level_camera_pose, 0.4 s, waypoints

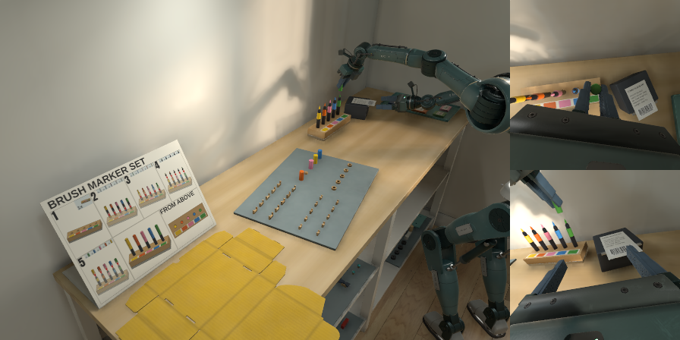R 613 687 1720, -87 18 45, 46 0 89, 110. L 409 598 1724, -26 87 43, 85 0 52, 17. Base. Camera 795, 0 53 85, 100 0 0
R653672680413518545546500589110 L602649681474587543585500552017 B500500500

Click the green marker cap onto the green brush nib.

R653672680412518544545500589110 L603651682474586543585500552000
